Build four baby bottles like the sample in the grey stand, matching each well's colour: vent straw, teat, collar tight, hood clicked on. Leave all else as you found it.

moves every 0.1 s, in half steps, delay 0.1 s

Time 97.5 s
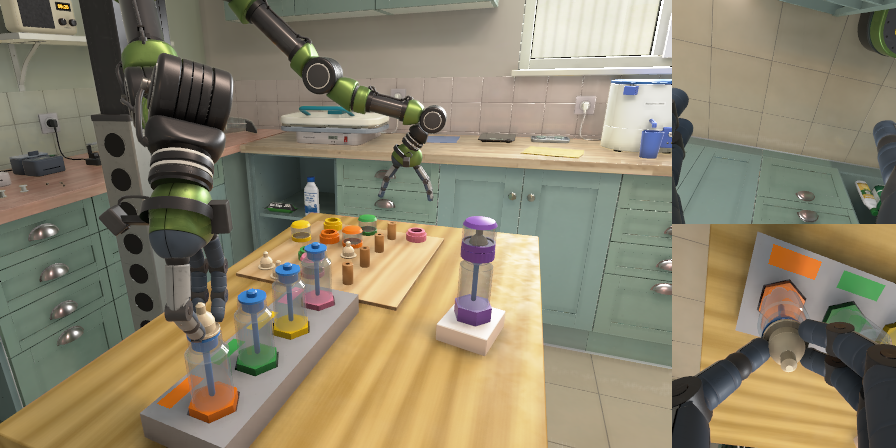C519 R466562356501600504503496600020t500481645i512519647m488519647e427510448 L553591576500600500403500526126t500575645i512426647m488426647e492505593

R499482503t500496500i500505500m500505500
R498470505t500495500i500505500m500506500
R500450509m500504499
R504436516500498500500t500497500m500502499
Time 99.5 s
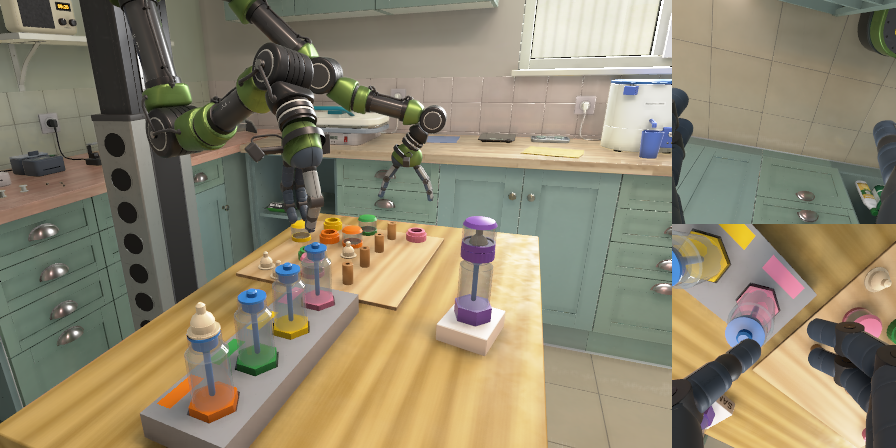C519 R490557425500600501456498590033t500474645i512525647m488525646e418529488 L553591576500600500403500526126t500575645i512426647m488426647e492505593

R542532629500466500500
R542532629500464500500
R542536629500464500500
R541540627499464498500
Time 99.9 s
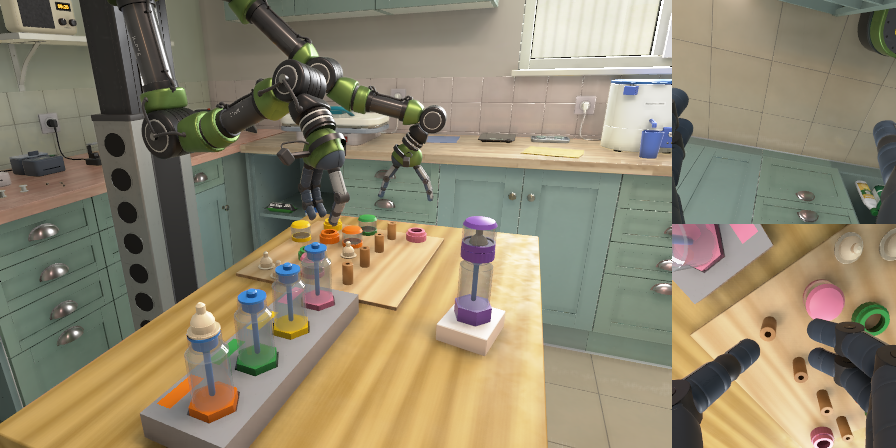C519 R498563447499600500438499578034t500474645i512525647m488525646e413531496 L553591576500600500403500526126t500575645i512426647m488426647e492505593

R539546624501464497500
R538552618501466497500
R533558602501470497500
R527562583501476497500
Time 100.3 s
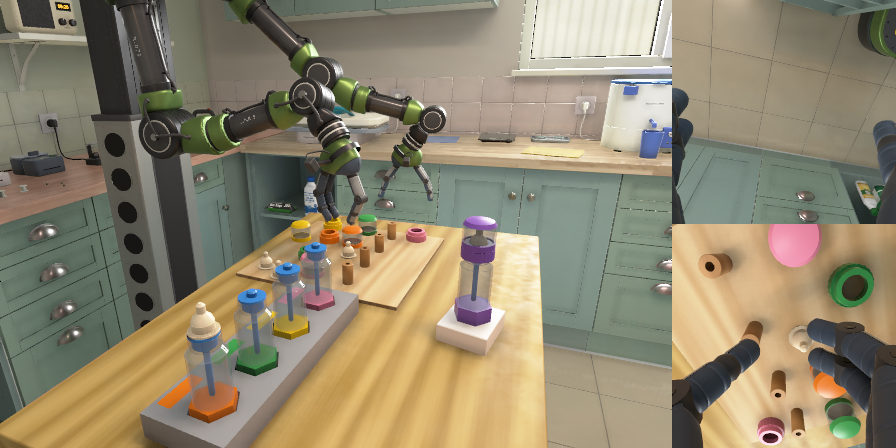C519 R506573470500600500422500562034t500474645i512525647m488525646e409532501 L553591576500600500403500526126t500575645i512426647m488426647e492505593

R516558557502482499500
R509550534
R503532514
hold
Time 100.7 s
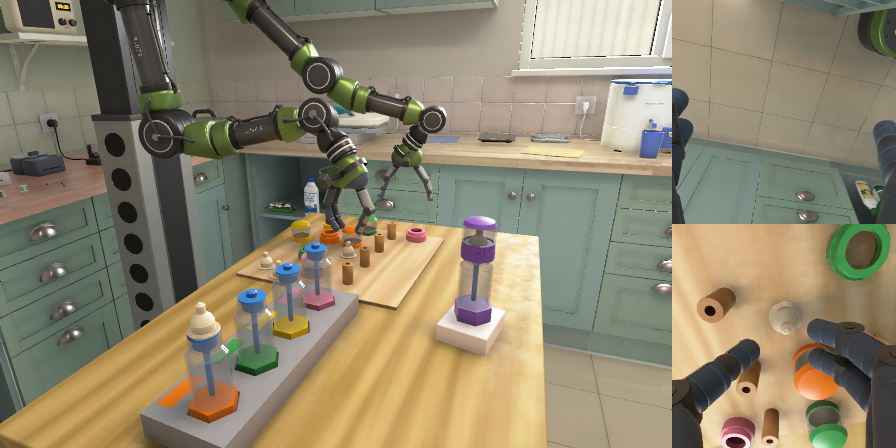C519 R508581477500600500417500556034t500474645i512525647m488525646e408532502 L553591576500600500403500526126t500575645i512426647m488426647e492505593

R498504501
hold
hold
R498498501
hold
hold
R497498499
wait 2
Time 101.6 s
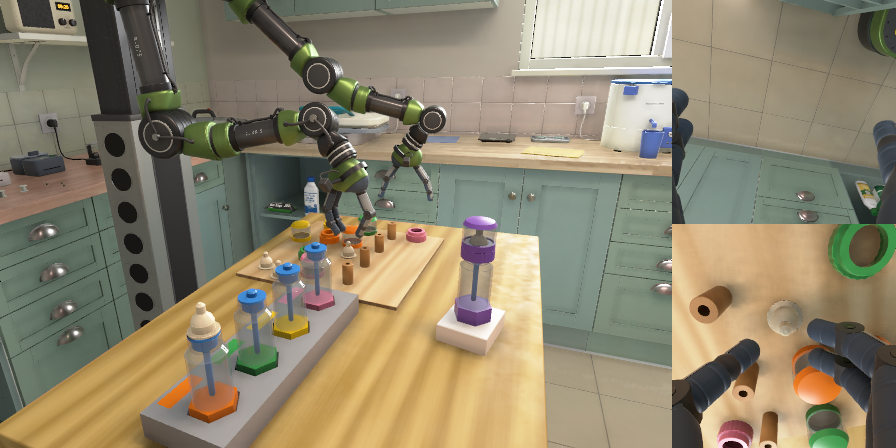C519 R508582477500600500417500556034t500474645i512525647m488525646e408532502 L553591576500600500403500526126t500575645i512426647m488426647e492505593

R497508499
R496518497
R496530497
R499538498
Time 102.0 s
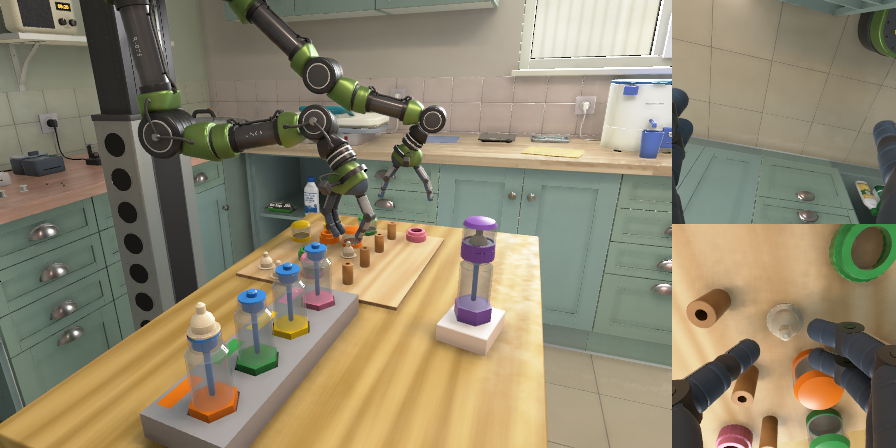C519 R508584477500600501417500556034t500474645i512525647m488525646e408532502 L553591576500600500403500526126t500575645i512426647m488426647e492505593

R498540501
R498538501
R498530501
R498522501t500504500i500495499m500496500
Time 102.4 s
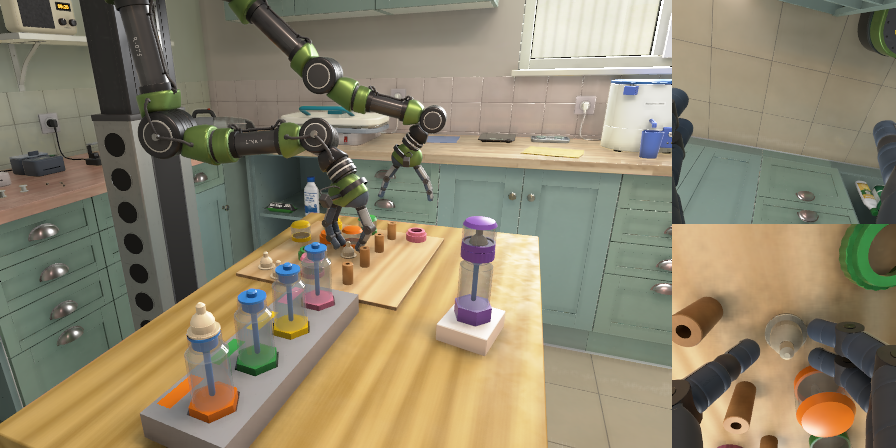C519 R508592477500600500417500556034t500474645i512525647m488525646e408532502 L553591576500600500403500526126t500575645i512426647m488426647e492505593

R498514501i500494499
R498508501t500504500i500495500m500495500
Rt500504500i500496500m500495500
Rt500504500i500496500m500496500
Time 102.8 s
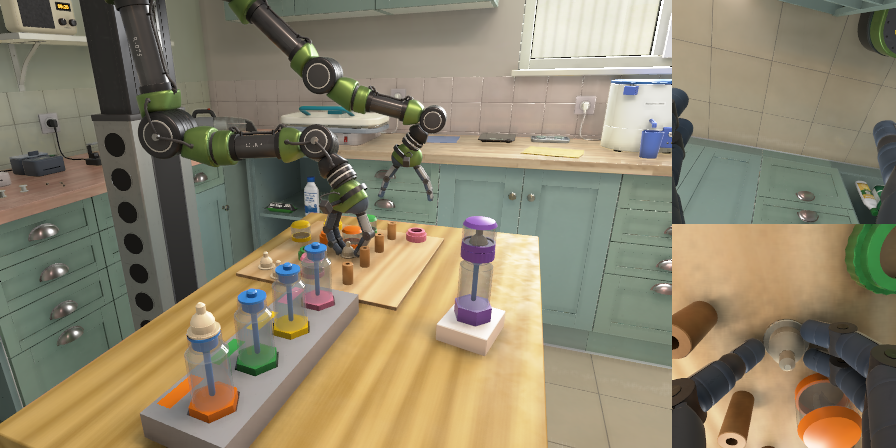C519 R508594477500600500417500556024t500478645i512519647m488520646e408532502 L553591576500600500403500526126t500575645i512426647m488426647e492505593

Rt500504500i500495500m500495500
Rt500499500i500500501m500495500
Rt500501500i500499500m500499500
Rt500505499i500497499m500498499
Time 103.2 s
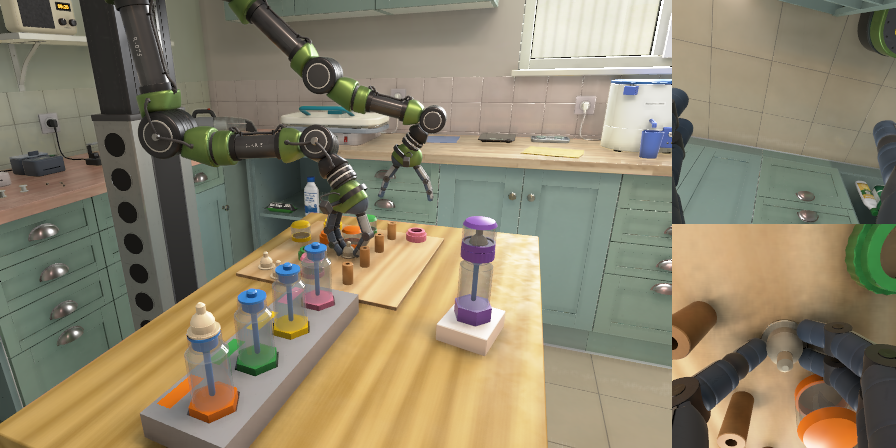C519 R508594477500600500417500556021t500479646i512518647m488517647e408532502 L553591576500600500403500526126t500575645i512426647m488426647e492505593

R497494499t500506498i500496498
R497482499
R496462497m500496498
R496440493t500505499i500494498m500495498
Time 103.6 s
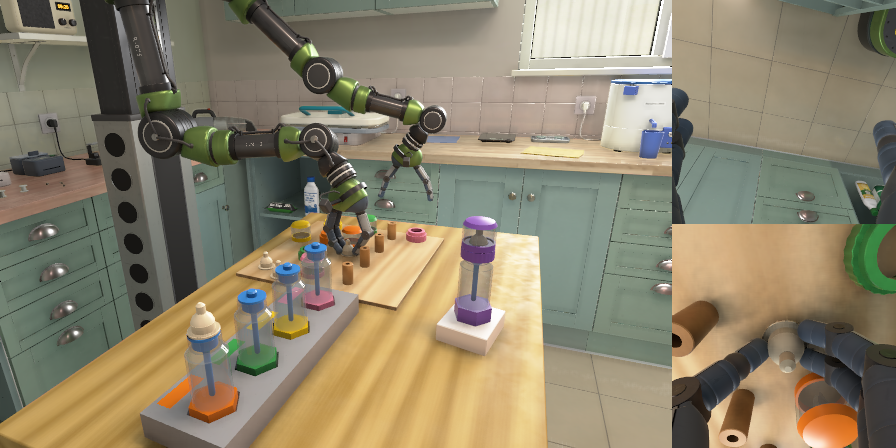C519 R508591477500600500417500556020t500481645i512518647m488518647e408532502 L553591576500600500403500526126t500575645i512426647m488426647e492505593

R493422481500504500500
R488412463498510501500
R480410439498518501500
R471414418500524500500t500505498
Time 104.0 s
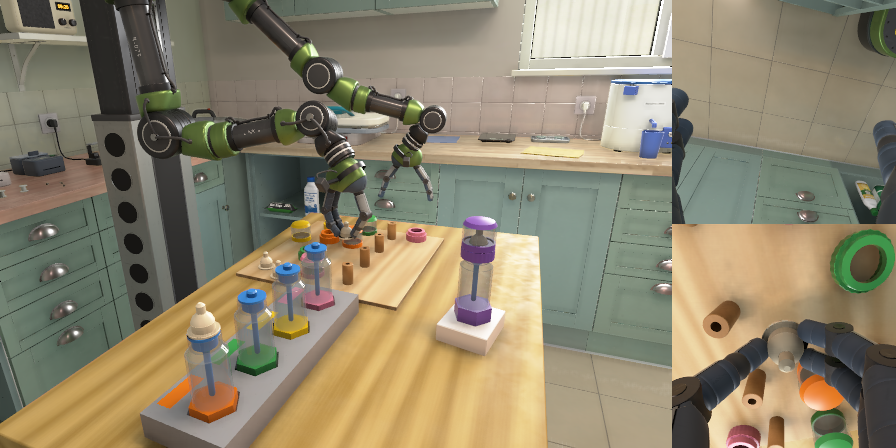C519 R506578471500600500420500560020t500481645i512518647m488518647e408532501 L553591576500600500403500526126t500575645i512426647m488426647e492505593

R466422398501528502500t500506498m500494498
R461434385501530502500t500507498i500493498m500493498
R459444377501532502500t500507498
R456456372501532502500
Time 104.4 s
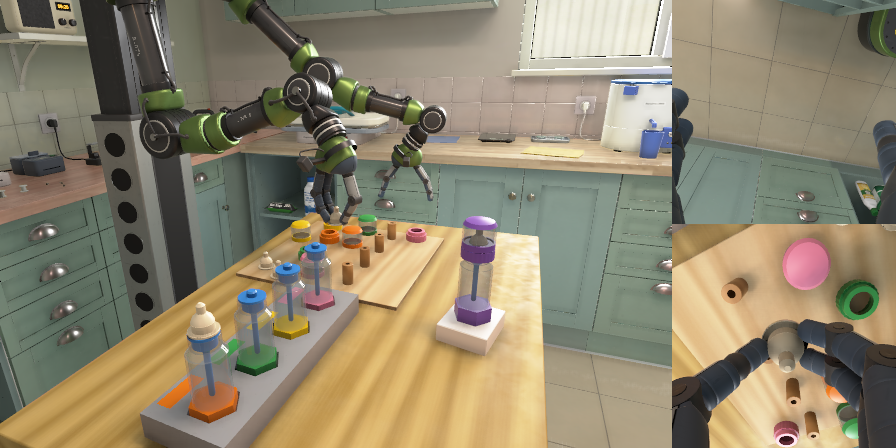C519 R501567456500600501430499571019t500481645i512518647m488518647e410532499 L553591576500600500403500526126t500575645i512426647m488426647e492505593

R456462372501532502500i500492497
R455466370501532502500
R455466370499532503500
R455466370498530501500
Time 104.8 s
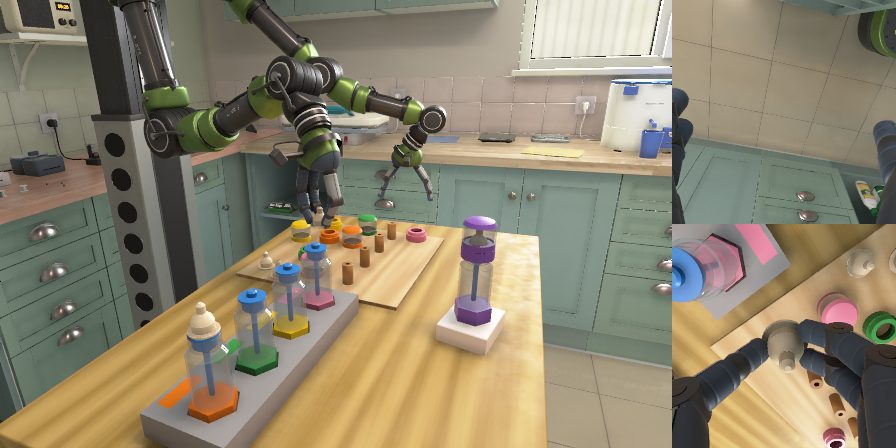C519 R493560431499600503447497585019t500481645i512518647m488518647e417530491 L553591576500600500403500526126t500575645i512426647m488426647e492505593

R455466370498530501500
R456466372500528500500
R455468370501528502500
R455470370501526502500
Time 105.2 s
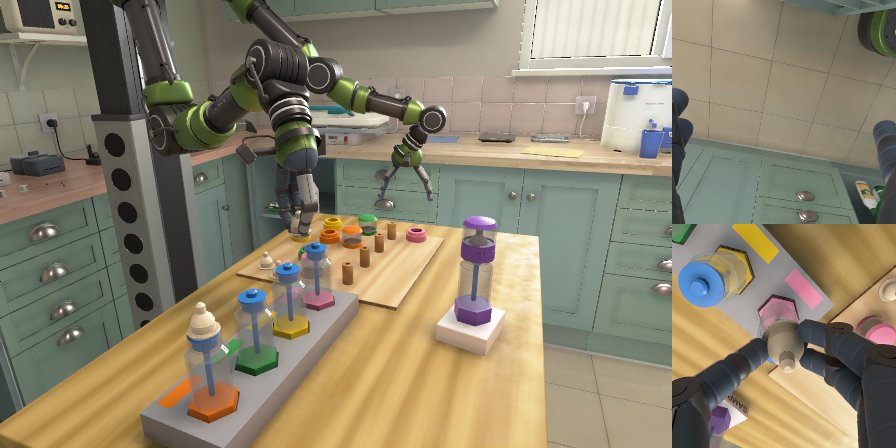C519 R487555411499600503460497592019t500481645i512518647m488518647e420528484 L553591576500600500403500526126t500575645i512426647m488426647e492505593

R455476370501526502500
R456482372500524500500
R459494382500520500500
R463508398500518500500
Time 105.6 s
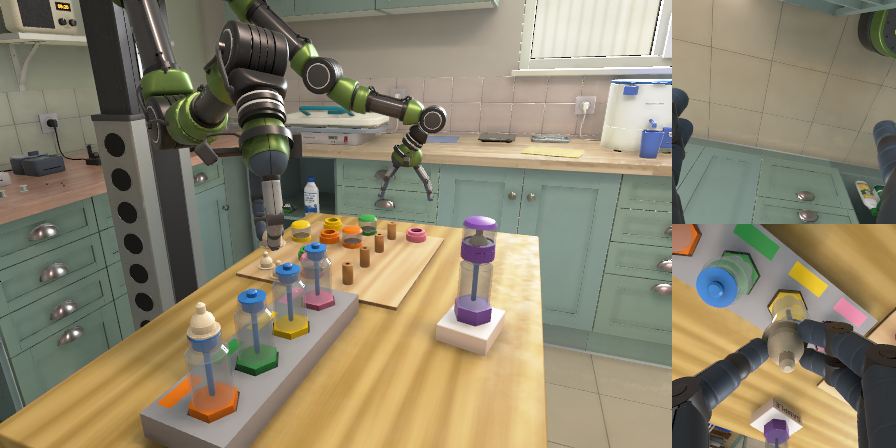C519 R479552386499600505475495597019t500481645i512518647m488518647e426521467 L553591576500600500403500526126t500575645i512426647m488426647e492505593

R471522423498512501500
R481532451498508501500
R490530476
R495518491
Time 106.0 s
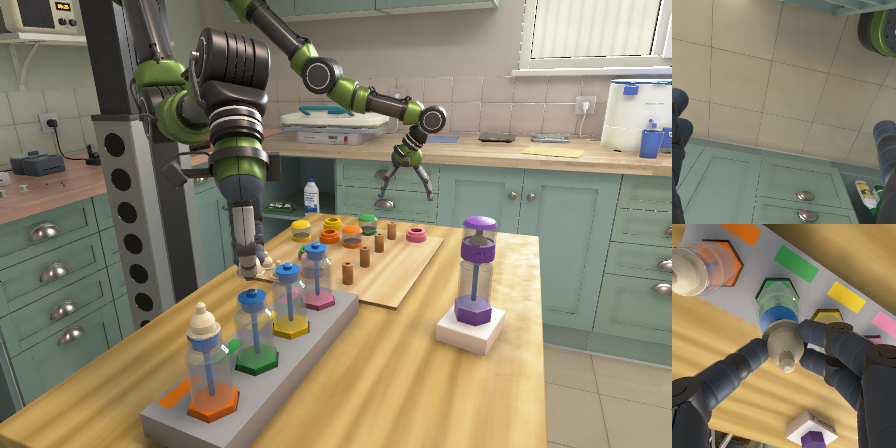C519 R476556376499600505481495598019t500481645i512518647m488518647e426518461 L553591576500600500403500526126t500575645i512426647m488426647e492505593

hold
hold
R497498504
hold
hold
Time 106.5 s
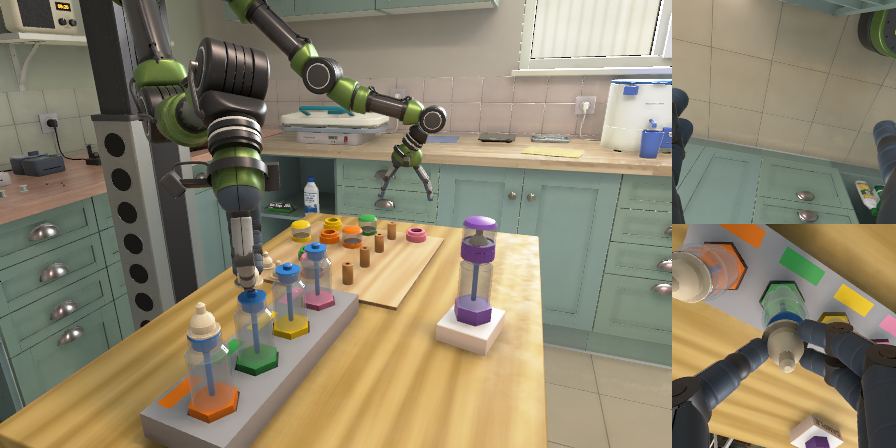C519 R475558375499600504481495598019t500481645i512518647m488518647e426518461 L553591576500600500403500526126t500575645i512426647m488426647e492505593

hold
hold
R498496505
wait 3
R499506503
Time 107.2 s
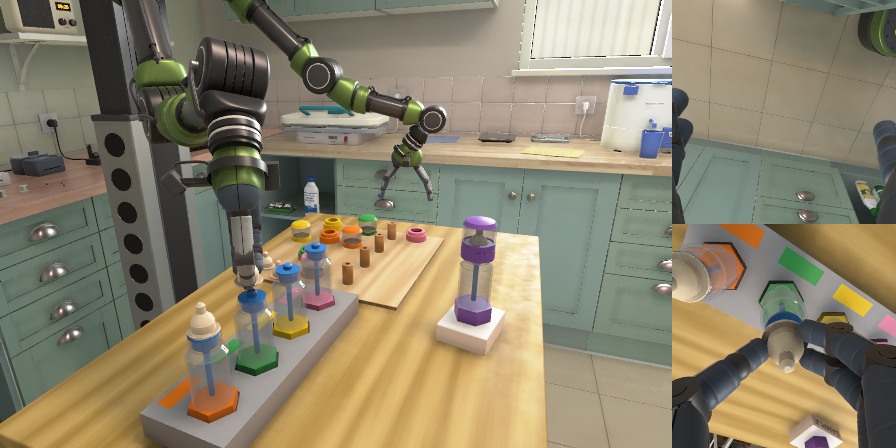C519 R475557375499600504481496598019t500481645i512518647m488518647e426518461 L553591576500600500403500526126t500575645i512426647m488426647e492505593

R500514504499500498500
R500520504
R500520504m500492497
R497518504
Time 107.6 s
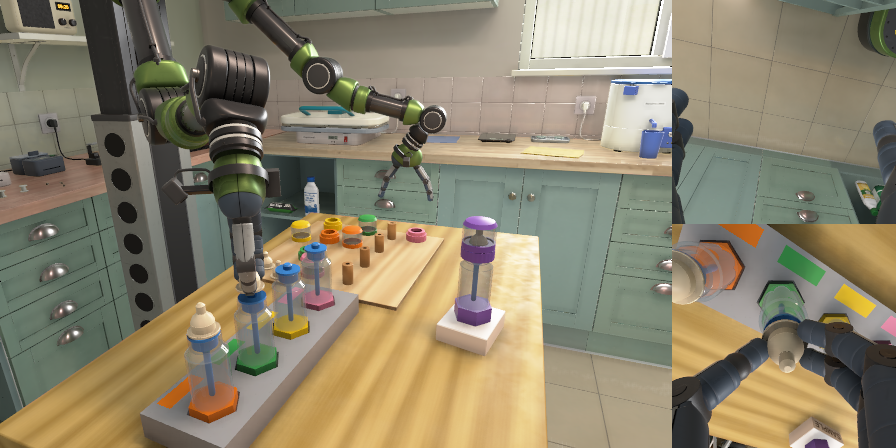C519 R476560375500600504481496598019t500481645i512518647m488518647e426519462 L553591576500600500403500526126t500575645i512426647m488426647e492505593

R497514504
hold
hold
hold
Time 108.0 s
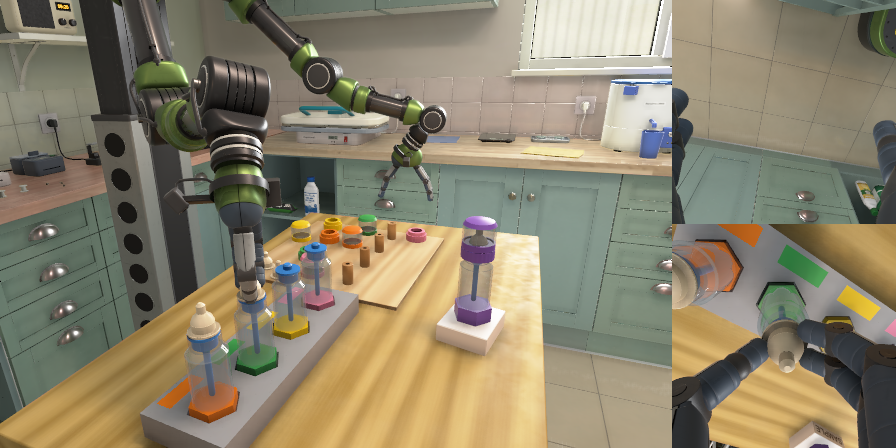C519 R476563375500600504481496598019t500481645i512518647m488518647e425519462 L553591576500600500403500526126t500575645i512426647m488426647e492505593

hold
R499496503t500503499i500496499m500496499
R499494503t500500499i500499500m500499500
Rt500498500i500502500m500502500
R499492503t500497500i500503500m500503500
R499484503t500496501i500505500m500505500
R497472504i500505500m500505500
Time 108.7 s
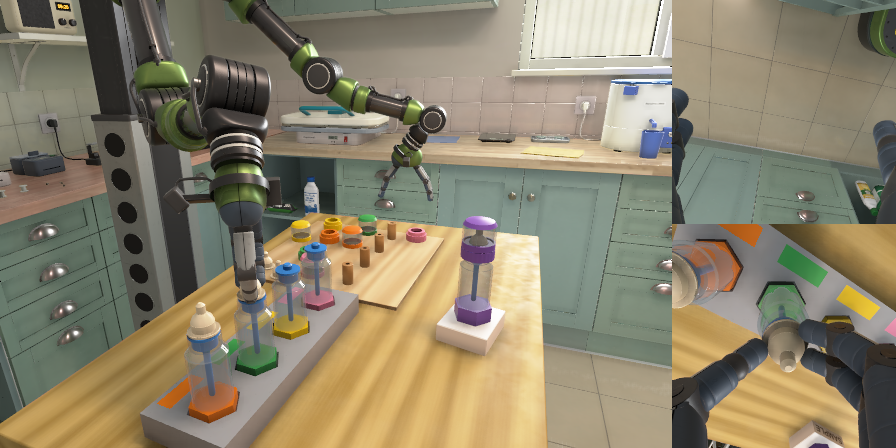C519 R476562375500600504481496598023t500479645i512519647m488519647e425519462 L553591576500600500403500526126t500575645i512426647m488426647e492505593

R497454508500502500500t500497501
R497440515t500498500
R494436532500504500500
R493444551500506500500
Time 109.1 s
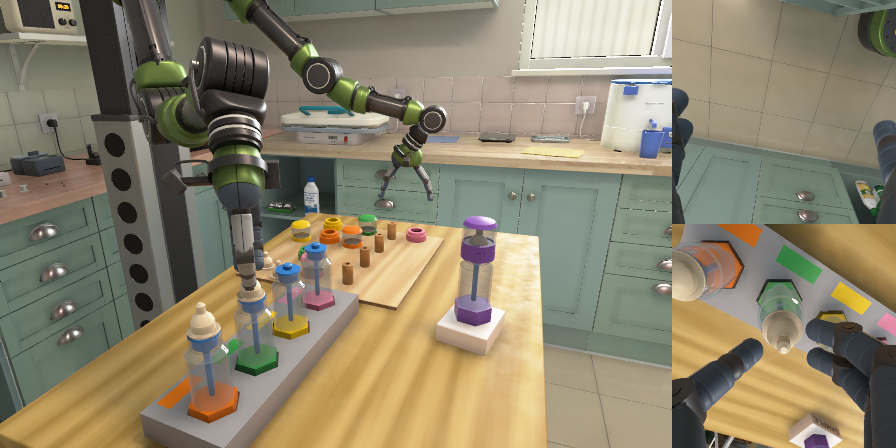C519 R475555377500600504482496598031t500476646i512524647m488524647e426519463 L553591576500600500403500526126t500575645i512426647m488426647e492505593

R489464575500508500500t500499500
R486484595498510501500
R484506612498512501500
R485522623498512501500
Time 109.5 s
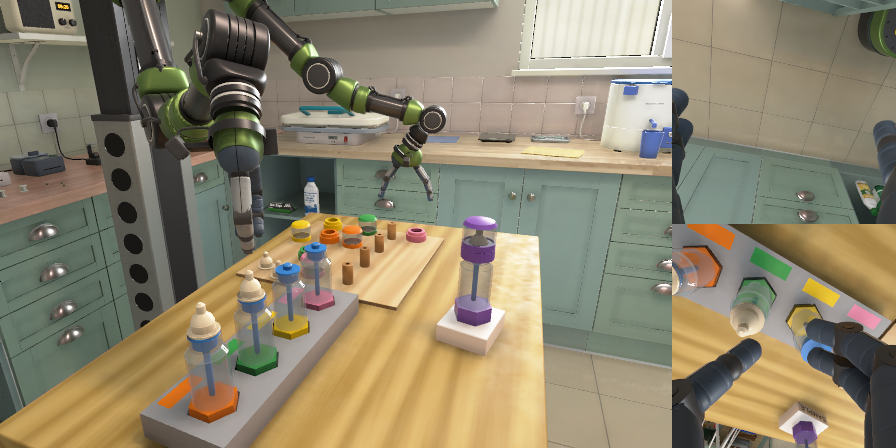C519 R474549389500600503487497599032t500475646i512524647m488524647e422524472 L553591576500600500403500526126t500575645i512426647m488426647e492505593

R482536626500512500500
R482544626500512500500t500499500i500501500m500501500
R482550626500510500500
R481554625500508500500
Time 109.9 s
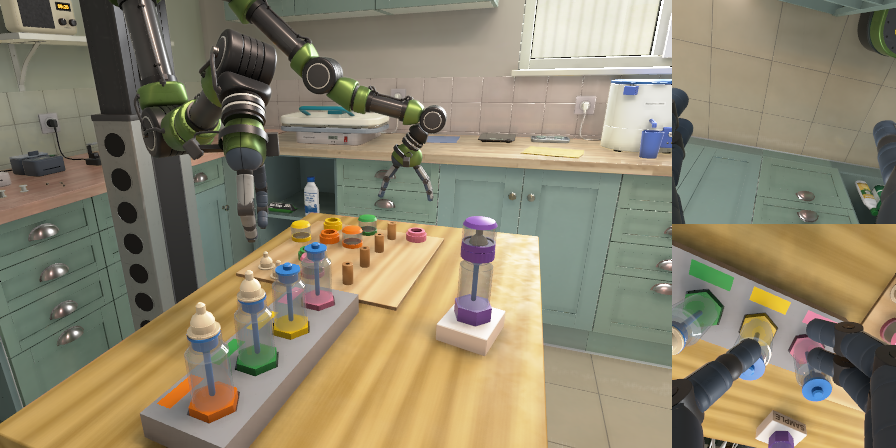C519 R471555410500600502494498600033t500474646i512525647m488525647e413530488 L553591576500600500403500526126t500575645i512426647m488426647e492505593

R483556624500506500500
R483556624500506500500
R483556624498504501500
R482556622
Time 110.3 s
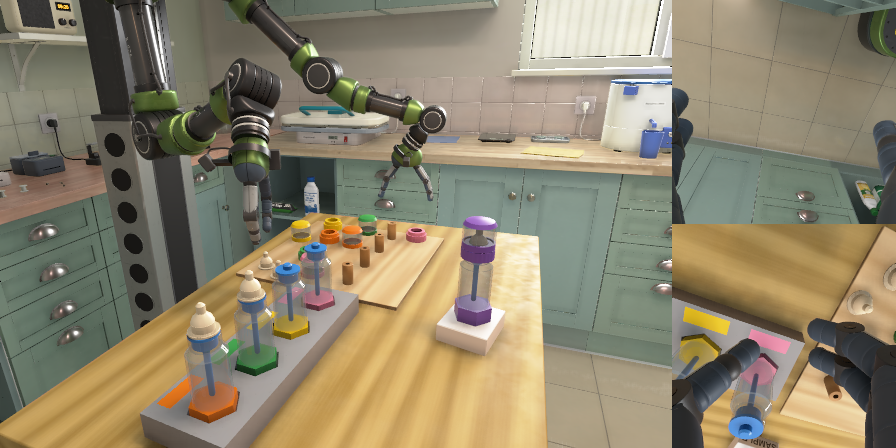C519 R469564429500600502498498600034t500474646i512525647m488525647e404532499 L553591576500600500403500526126t500575645i512426647m488426647e492505593

R482556622
R483556619500498500500
R484552608499496498500
R485548593499494498500
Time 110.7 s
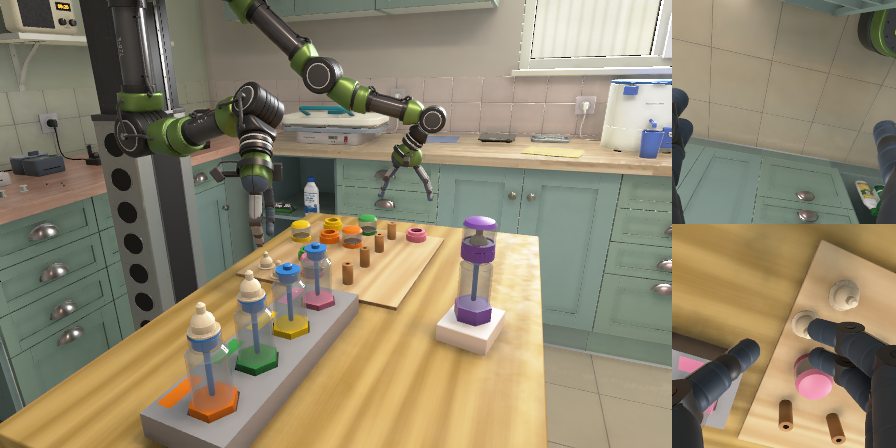C519 R466575452500600500498500600034t500474646i512525647m488525647e388532509 L553591576500600500403500526126t500575645i512426647m488426647e492505593

R488540572
R491532552502496499500
R495520530
hold
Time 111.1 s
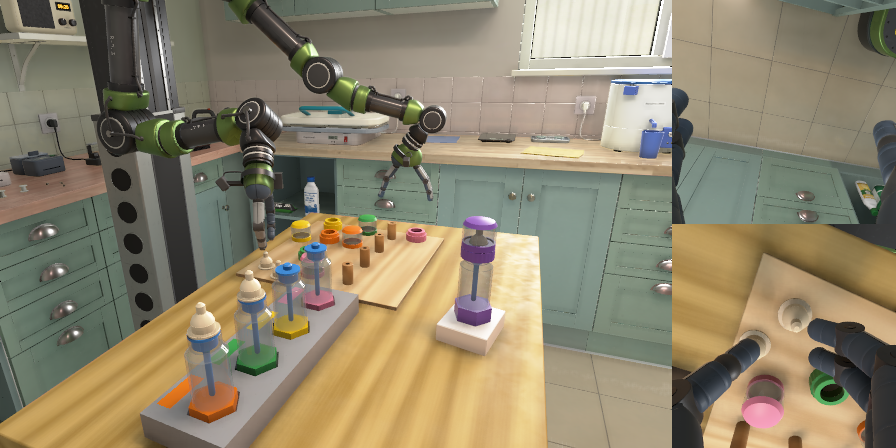C519 R464581463500600499496501600034t500474646i512525647m488525647e382531509 L553591576500600500403500526126t500575645i512426647m488426647e492504593

hold
hold
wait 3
R497500499
hold
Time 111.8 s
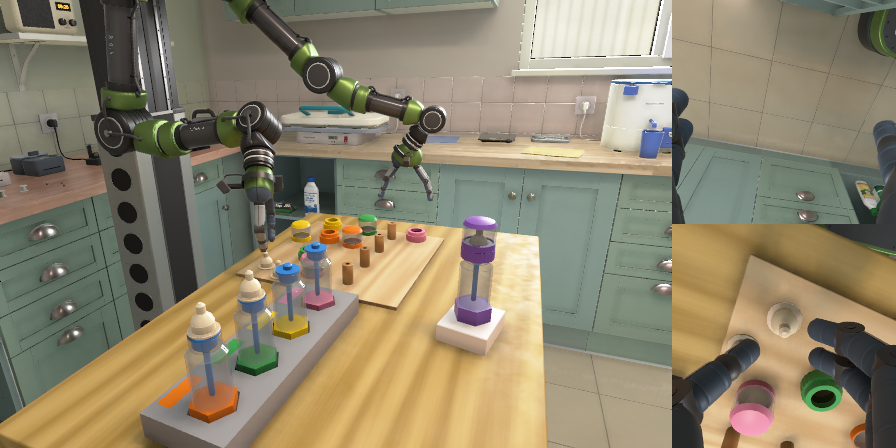C519 R464582465501600500495500600034t500474646i512525647m488525647e381531509 L553591576500600500403500526126t500575645i512426647m488426647e492505593

R497500499
R497500499
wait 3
R498508501
R498518501
R498530501
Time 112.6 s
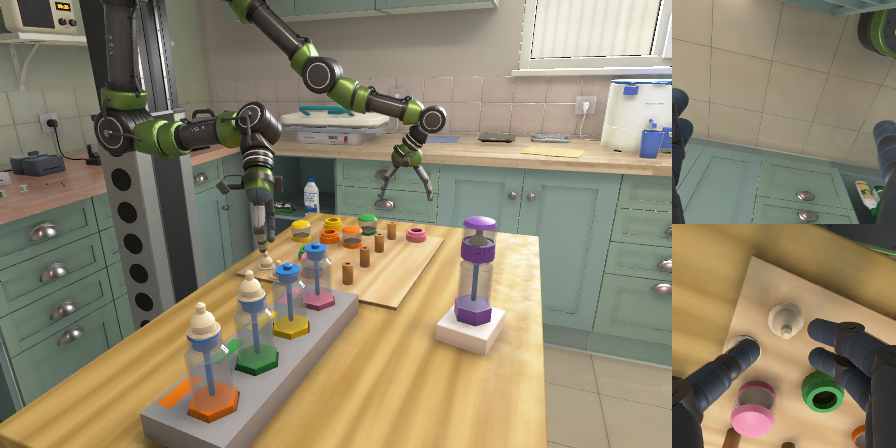C519 R464583464501600500495500600034t500474646i512525647m488525647e381531509 L553591576500600500403500526126t500575645i512426647m488426647e492505593

R498536501
R498538501
R498536501
R498530501
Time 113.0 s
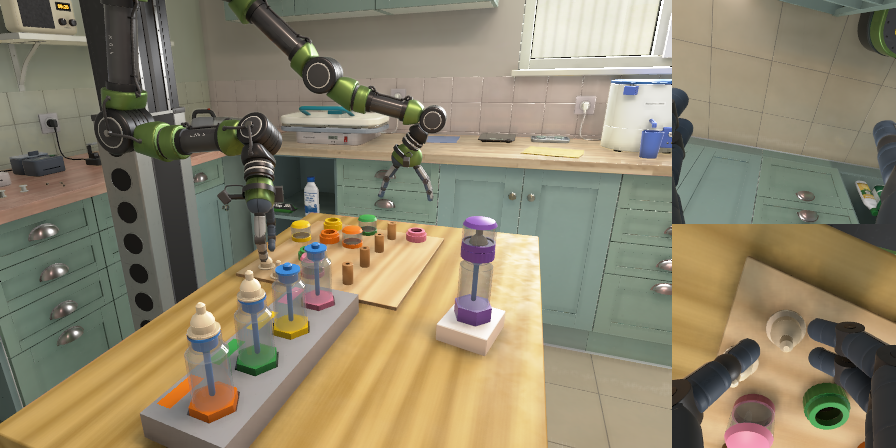C519 R464589464500600500495500600034t500474646i512525647m488525647e381531509 L553591576500600500403500526126t500575645i512426647m488426647e492505593

R500522500t500504500i500495500m500495500
R498516501t500505500i500494500m500494500
Rt500505500i500494500
R498504501t500505500i500494500m500494500
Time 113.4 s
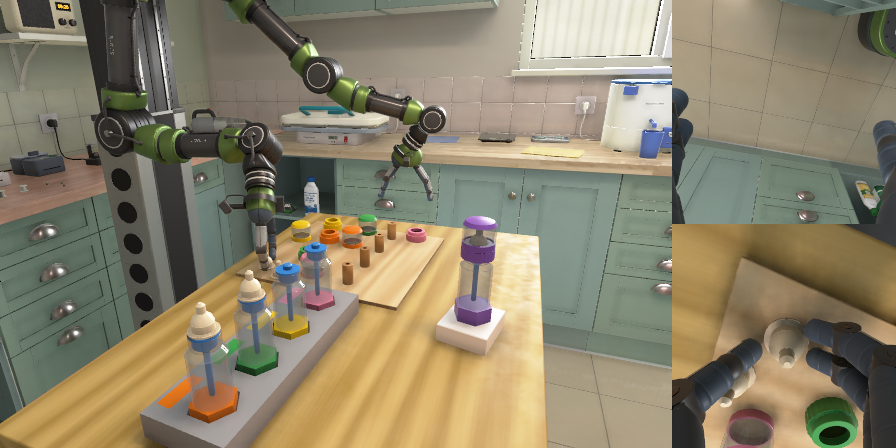C519 R464593464500600500495500600026t500477646i512521647m488521647e381531509 L553591576500600500403500526126t500575645i512426647m488426647e492505593

Rt500505500i500494500m500494500
Rt500505500i500494500m500494500
Rt500502499i500498499m500498499
Rt500505498i500496498m500496498
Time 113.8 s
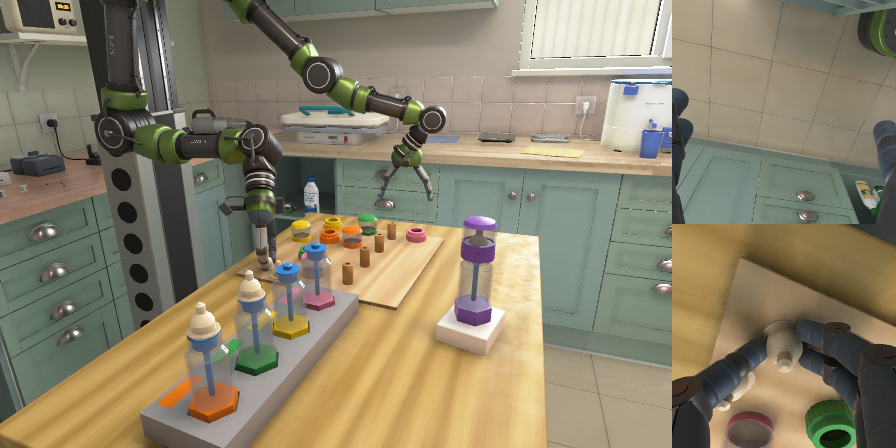C519 R464594464501600500495500600019t500480646i512517648m488517648e381531509 L553591576500600500403500526126t500575645i512426647m488426647e492505593

Rt500509496i500493497m500494497
R498494501m500493497
R498484501i500492497
R500468496m500492497
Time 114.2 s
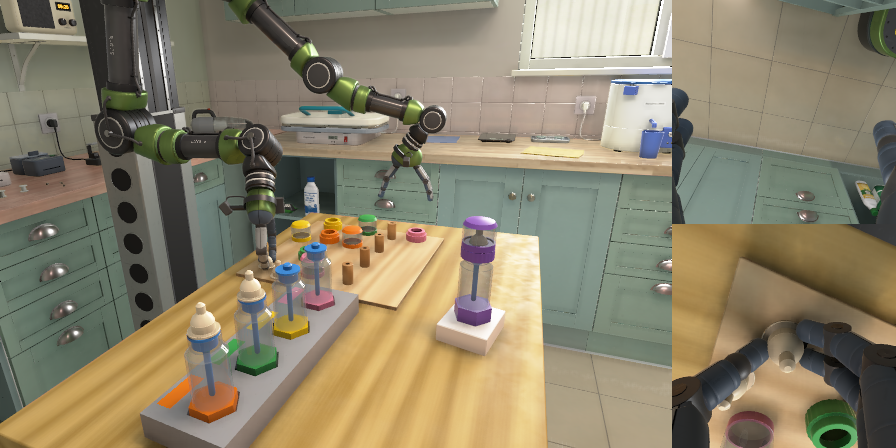C519 R464593464500600500495500600018t500482645i512517647m488518647e381531509 L553591576500600500403500526126t500575645i512426647m488426647e492505593

R502452486500504500500
R508440467500508500500
R515432443501514502500
R521430419501518502500
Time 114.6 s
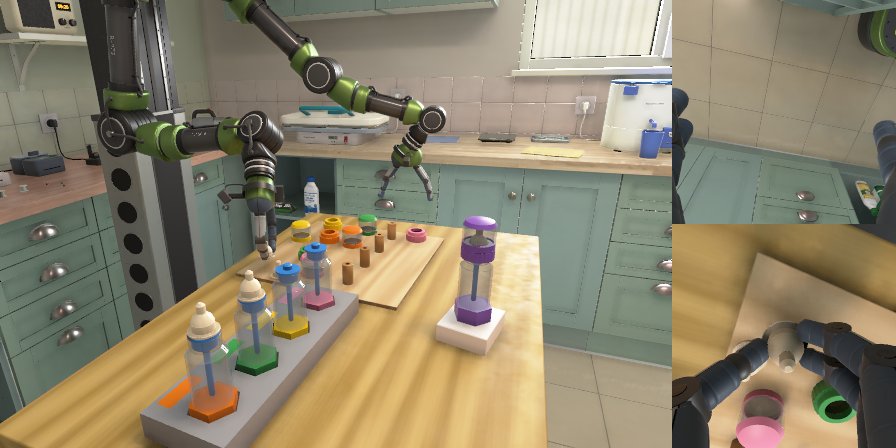C519 R465585461501600500498500600018t500482645i512517647m488518647e383531509 L553591576500600500403500526126t500575645i512426647m488426647e492505593

R526430403501522502500
R528434393502522499500
R530438388502520499500
R531442385502518499500
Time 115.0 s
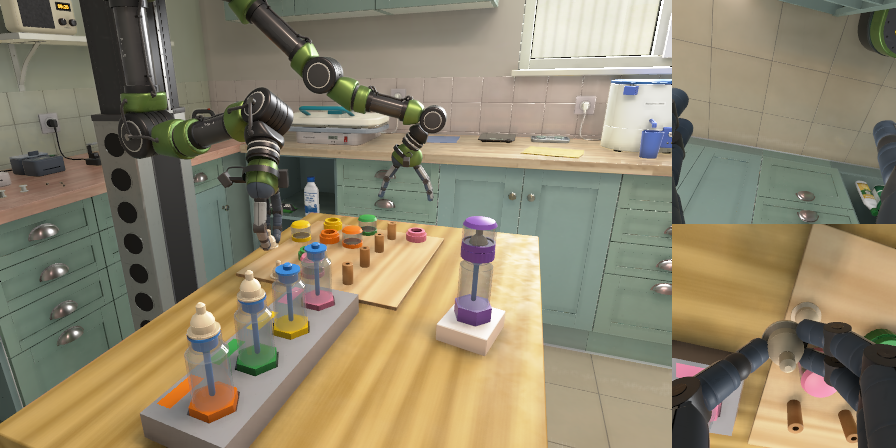C519 R470574445500600502510498599018t500482645i512517647m488518647e396532505 L553591576500600500403500526126t500575645i512426647m488426647e492504593

R531444385500518500500
R532446384500516500500
R532448382500516500500
R532450382502514499500
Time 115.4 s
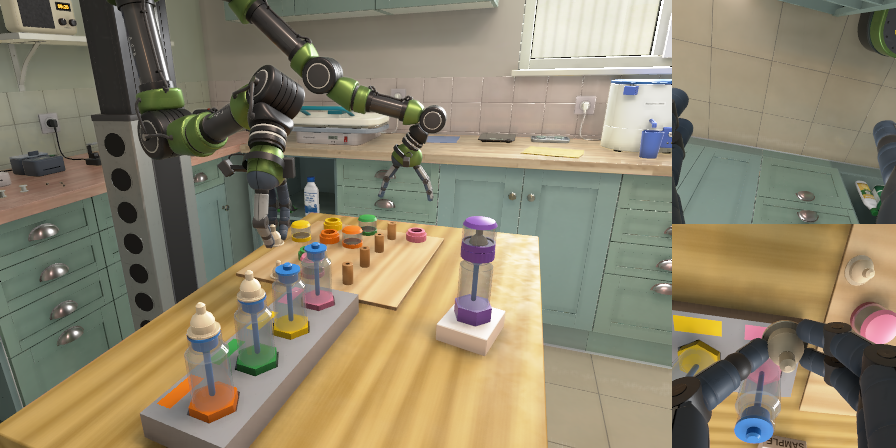C519 R476565425501600503520497598018t500482645i512517647m488518647e411531494 L553591576500600500403500526126t500575645i512426647m488426647e492505593

R532452382502512499500
R531458390500512500500
R527468400500510500500
R521484419500508500500
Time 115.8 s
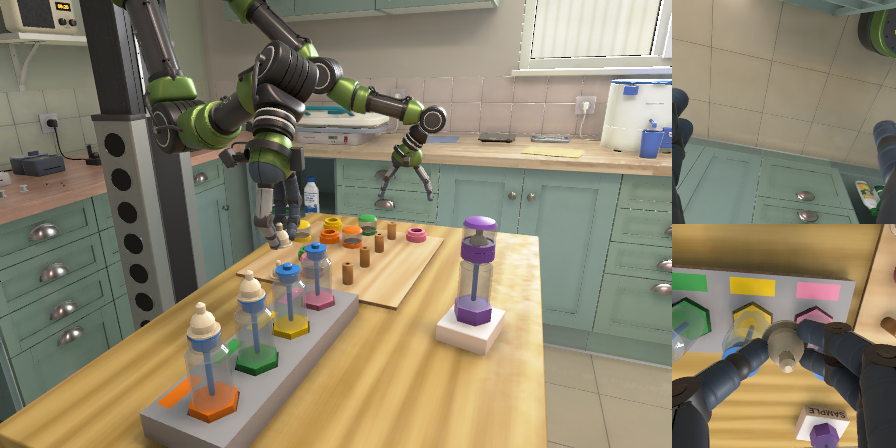C519 R482557403501600504528496596018t500482645i512517647m488518647e427524476 L553591576500600500403500526126t500575645i512426647m488426647e492505593

R514500441
R508506464
R503506485499502498500
hold
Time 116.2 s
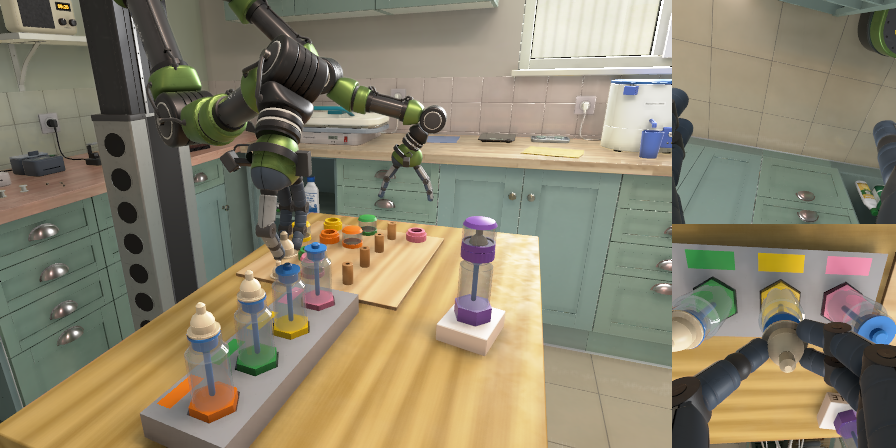C519 R484558395501600505530495595018t500482645i512517647m488518647e431521470 L553591576500600500403500526126t500575645i512426647m488426647e492505593

hold
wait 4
R497496504
hold
hold
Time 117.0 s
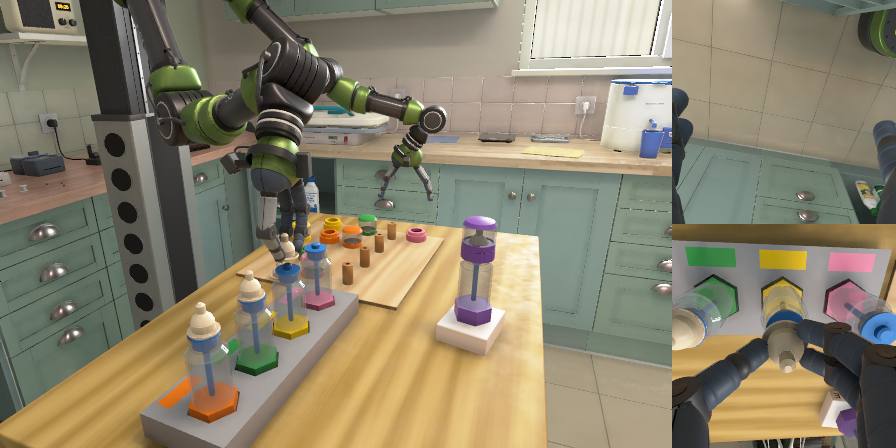C519 R484558395502600504530495595018t500482645i512517647m488518647e430521470 L553591576500600500403500526126t500575645i512426647m488426647e492505593

R499498503
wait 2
R499506503501500502500
R497514504
R497520504503500501500t500506498i500491496
